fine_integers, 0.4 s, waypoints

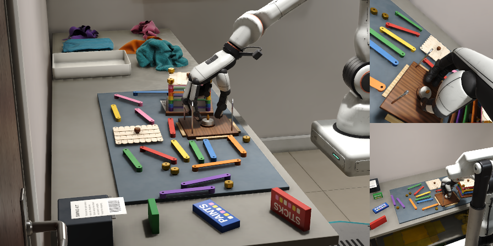R 560 -26 63, 0 -1 -100, 100 4 0, 42, tips 22 35 177, 34 98 178, 9 98 178, -14 56 92, -30 56 84. Base. Camera 981 1706 711, -18 -92 -36, -98 20 0
56001,-2586,6321,21728,22602,-29,4161,2152,3500,17670,3378,9770,17817,876,9813,17812,-1362,5584,9199,-3012,5577,8357,0,0,0

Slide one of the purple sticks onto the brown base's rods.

57208,1842,15030,23545,20780,52,4242,2152,3513,17671,3373,9733,17814,879,9804,17816,-1408,5688,9309,-2975,5575,8387,0,-9,-3
